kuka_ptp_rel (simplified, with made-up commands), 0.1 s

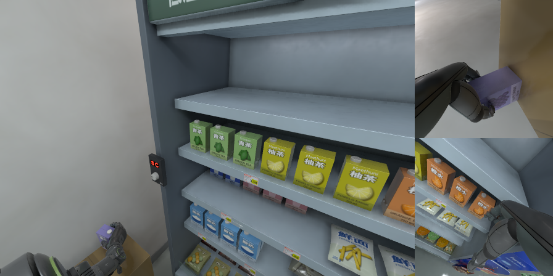R joints 50 71 115 -105 110 -142, 569 -450 1437, 0 0 -100, 100 0 0, 114, tips 18 -13 147, 25 124 148, 5 125 149, -15 125 145, -33 123 122. L joints 5 36 29 -86 -32 71, 360 908 768, -21 92 -34, -98 -22 0, 52, tips 21 -21 148, 25 -91 149, 5 -91 149, -15 -91 144, -33 -90 130. Torso joints 917. Camera 131 56 1681, 74 54 -40, 59 -81 0

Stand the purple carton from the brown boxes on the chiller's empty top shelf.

L: PTP_REL {A1 -2.28, A2 0.86, A3 5.73, A4 6.56, A5 -0.76, A6 -6.46}
L: GRIP(37.4)
L: SET_thumb({thumb_x -1.8, thumb_y 0.2, thumb_z -0.8})
